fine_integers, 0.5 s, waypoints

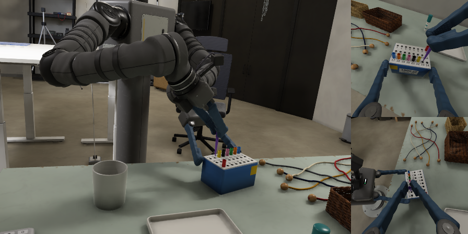R 602 -372 149, 29 62 -73, 91 -42 0, 8. L 592 -330 59, 74 -34 -57, -42 -91 0, 119. Camera 887 -1040 372, -51 82 -27, 83 54 8
60230,-37231,14901,-21886,-14020,-8764,764,59169,-32956,5949,25623,-5651,13340,11899

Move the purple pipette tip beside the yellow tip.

60237,-37184,9810,-21896,-14017,-8750,672,59169,-32964,5947,25620,-5635,13330,10800
